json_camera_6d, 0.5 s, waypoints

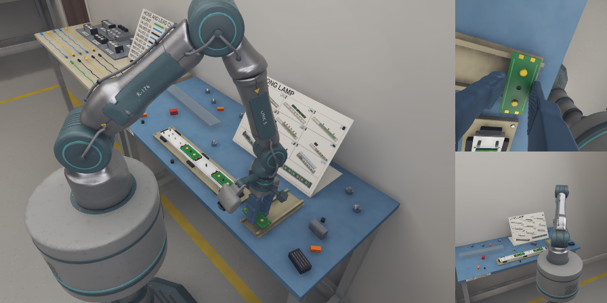R 77 207 1019, -15 83 54, -76 25 -60, 39. Base. Camera 853, 1 -77 -64
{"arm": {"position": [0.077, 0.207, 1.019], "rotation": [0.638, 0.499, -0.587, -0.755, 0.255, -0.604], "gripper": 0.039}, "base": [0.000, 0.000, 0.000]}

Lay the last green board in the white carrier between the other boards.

{"arm": {"position": [-0.030, 0.084, 1.118], "rotation": [0.637, 0.497, -0.589, -0.756, 0.253, -0.604], "gripper": 0.029}, "base": [0.000, 0.000, 0.000]}
